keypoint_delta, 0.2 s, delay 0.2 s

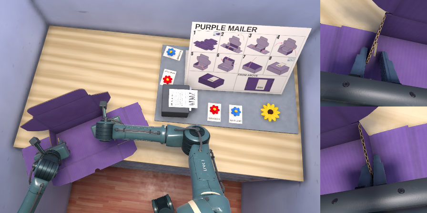R -219 1009 254, -15 93 35, 92 1 38, 3. L -420 1000 165, -23 82 52, 92 1 39, 25. Base. Camera 1026, 0 95 31, 100 1 0

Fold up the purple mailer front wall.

R500514505506502496498502493 L520436472493515471539515492 B500500500
